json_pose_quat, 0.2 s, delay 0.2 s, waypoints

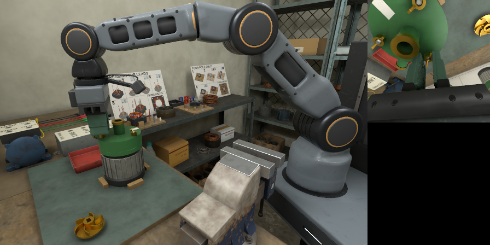R 608 -125 1085, 0 0 -100, 7 100 0, 15. Base. Camera 546 368 1259, -26 -90 -34, -96 29 -2
{"arm": {"position": [0.608, -0.125, 1.085], "rotation": [0.002, 0.033, 0.999, 0.002], "gripper": 0.015}, "base": [0.000, 0.000, 0.000]}

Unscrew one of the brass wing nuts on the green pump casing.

{"arm": {"position": [0.607, -0.125, 1.085], "rotation": [0.004, -0.428, 0.904, -0.001], "gripper": 0.014}}
